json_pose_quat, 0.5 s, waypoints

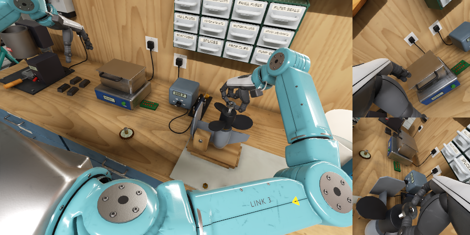R 514 -368 250, -1 1 -100, 66 75 0, 16, tips 17 25 107, 17 67 108, 6 45 63. L 521 200 341, 0 0 -100, -100 0 0, 96, tips 15 12 123, 21 -106 124, 4 -106 125. Base. Camera 1 -316 643, 70 19 -69, 29 -96 4
{"right": {"position": [0.514, -0.368, 0.250], "rotation": [0.005, -0.355, -0.935, -0.002], "gripper": 0.016, "thumb": [0.017, 0.025, 0.107], "index": [0.017, 0.067, 0.108], "middle": [0.006, 0.045, 0.063]}, "left": {"position": [0.521, 0.200, 0.341], "rotation": [0.000, -0.707, 0.707, 0.000], "gripper": 0.096, "thumb": [0.015, 0.012, 0.123], "index": [0.021, -0.106, 0.124], "middle": [0.004, -0.106, 0.125]}, "base": [0.000, 0.000, 0.000]}

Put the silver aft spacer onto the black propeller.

{"right": {"position": [0.515, -0.370, 0.238], "rotation": [-0.003, -0.355, -0.935, 0.000], "gripper": 0.000, "thumb": [0.017, 0.032, 0.104], "index": [0.018, 0.058, 0.104], "middle": [0.006, 0.045, 0.062]}}
